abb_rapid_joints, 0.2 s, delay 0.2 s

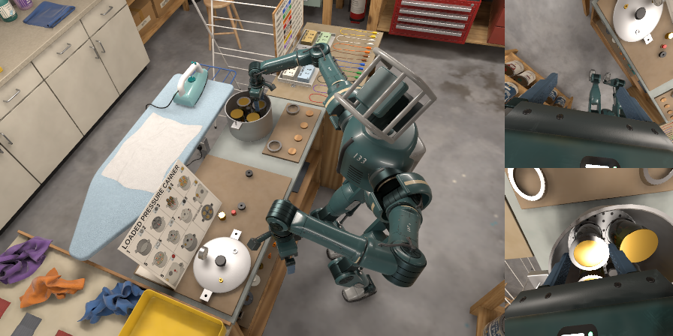R joints 70 96 -85 81 -86 76 14, 314 -635 130, 0 0 -100, 49 87 0, 70. L joints 139 49 -116 91 -59 102 -142, 439 290 422, 0 0 -100, 0 -100 0, 110. Torso joints 388. Base. Camera 527 724 1409, -5 -61 -79, -97 23 -11
T_ROB_R: MoveAbsJ [70.4,95.9,-85.1,81.0,-85.7,76.0,14.1], vmax, fine, tool0;
T_ROB_R: g_MoveTo 69.7;
T_ROB_L: MoveAbsJ [138.6,49.3,-116.5,90.9,-59.5,102.0,-142.4], vmax, fine, tool0;
T_ROB_L: g_MoveTo 110.0;
Set_torso [387.8];
Set_base [0.0,0.0,0.0];

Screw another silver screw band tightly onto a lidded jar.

T_ROB_R: MoveAbsJ [68.7,95.5,-84.5,80.4,-85.3,75.0,65.7], vmax, fine, tool0;
T_ROB_R: g_MoveTo 61.1;
T_ROB_L: MoveAbsJ [138.6,49.0,-116.4,90.6,-59.4,102.1,-142.4], vmax, fine, tool0;
Set_torso [386.9];
